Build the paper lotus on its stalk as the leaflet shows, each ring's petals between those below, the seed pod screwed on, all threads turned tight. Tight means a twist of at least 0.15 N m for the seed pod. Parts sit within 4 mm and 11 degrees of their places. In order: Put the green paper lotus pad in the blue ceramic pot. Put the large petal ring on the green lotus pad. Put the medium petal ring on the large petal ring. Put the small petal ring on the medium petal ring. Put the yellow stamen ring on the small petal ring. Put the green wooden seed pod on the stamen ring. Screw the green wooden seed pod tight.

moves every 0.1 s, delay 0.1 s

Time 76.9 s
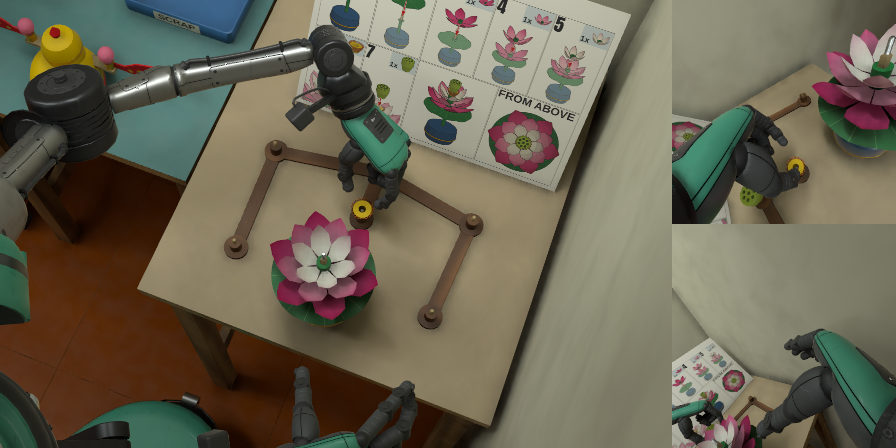C569 R503760304526546585596482480096t515488623i521606624m504606625r487607622l472604602e439798208 L510813381483594471414501551024t514480624i515427625m507456574r490460566l479461560e418763387

hold
hold
hold
L500509500
L500518500
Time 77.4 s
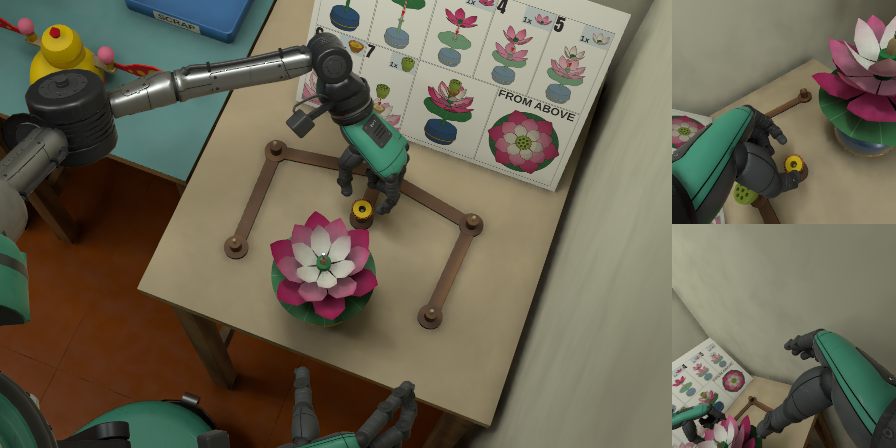C569 R503760304526546585596482480096t515488623i521606624m504606625r487607622l472604602e439798208 L510815381484594471414501550024t514481624i515426625m507457575r490460566l479461560e418763387

L500521500
L500518500
L500511500
hold
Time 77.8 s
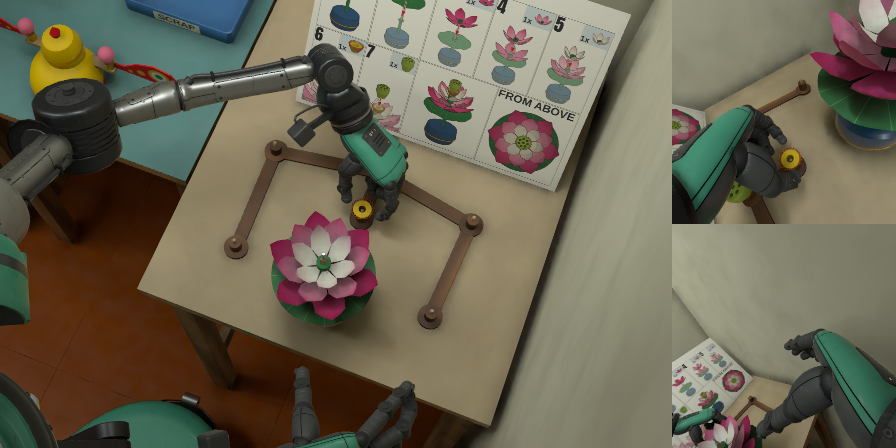C569 R503760304526546585596482480096t515488623i521606624m504606625r487607622l472604602e439798208 L510823381483594471414500550024t514481624i515426625m507457575r490460566l479461560e420766385

hold
Lt501496500i500502500
Lt500490500i500508500
Lt500487500i500511500
